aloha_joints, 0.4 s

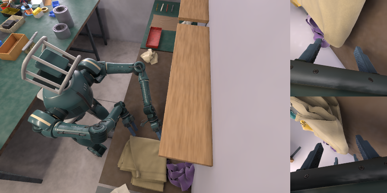R joints 96 -14 -121 94 -124 100 82, 456 30 849, 74 -39 -55, -18 67 -72, 75. L joints 85 34 -107 88 44 -24 116, 635 76 849, 67 -45 -59, -18 67 -72, 75. Torso joints 327. Base. Camera 681 -281 1929, -23 48 -85, 90 43 0
[1.491, 0.599, -1.869, 1.530, 0.760, -0.424, 2.025, 0.69, 1.680, -0.242, -2.115, 1.636, -2.163, 1.750, 1.424, 0.69, 0.327, 0.000, 0.000, 0.000]

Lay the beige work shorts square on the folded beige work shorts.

[1.427, 0.514, -1.830, 1.449, 0.709, -0.438, 2.049, 0.69, 1.667, -0.179, -2.170, 1.693, -2.213, 1.713, 1.455, 0.69, 0.327, 0.000, 0.000, 0.000]
